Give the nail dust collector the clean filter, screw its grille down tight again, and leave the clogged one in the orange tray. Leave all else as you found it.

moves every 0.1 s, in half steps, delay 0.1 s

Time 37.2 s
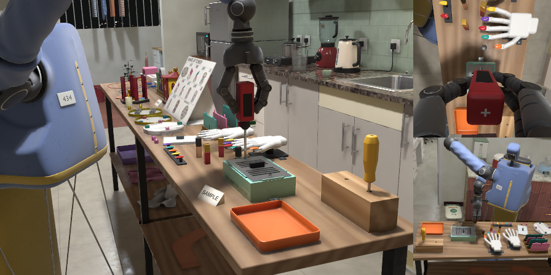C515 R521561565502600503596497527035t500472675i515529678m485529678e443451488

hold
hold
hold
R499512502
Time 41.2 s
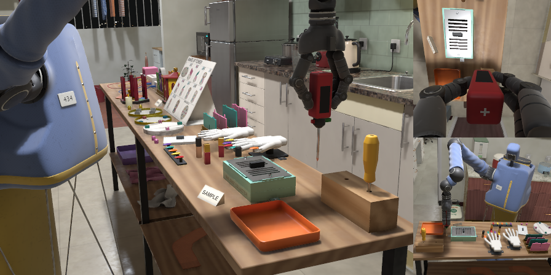C515 R567551517501600504596498529035t500471675i515529678m485529678e453453501

R556512444
R540516459e540534528
R526514474e529526519
R512504490
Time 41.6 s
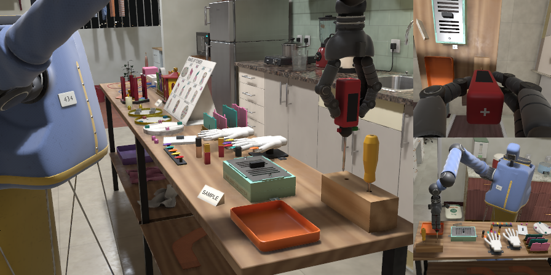C515 R576554508501600504596498529035t500471675i515529678m485529678e460459505

R502498499
hold
hold
R496506499499498498500
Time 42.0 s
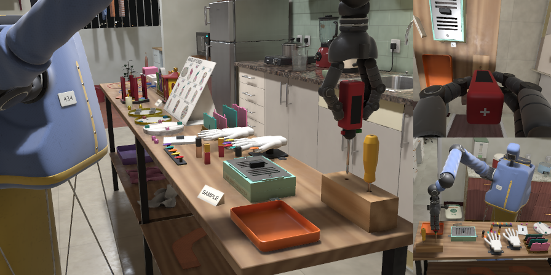C515 R577554507502600503596498529035t500471675i515529678m485529678e461460506

R494514500
R494520500
R497520503
R497524503
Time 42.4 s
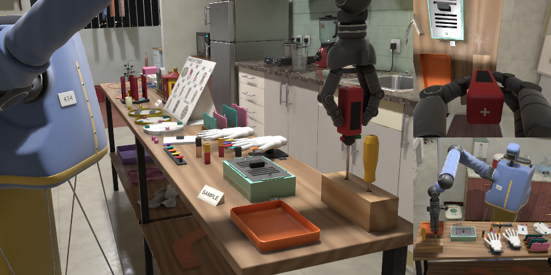C515 R576559506502600503595497530035t500471675i515529678m485529678e461461503

R497528503
R496536501
R499542502
R499536502e512526492
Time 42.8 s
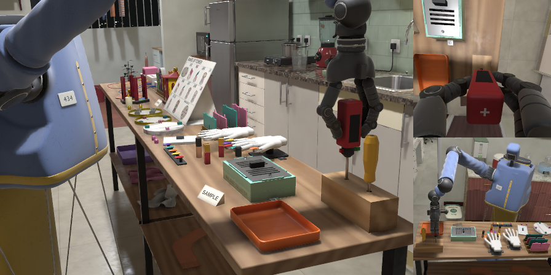C515 R576566506502600503595497530035t500471675i515529678m485529678e461464500

R499528502e512520497
R497518503e511522495
R497512503e512526492
hold
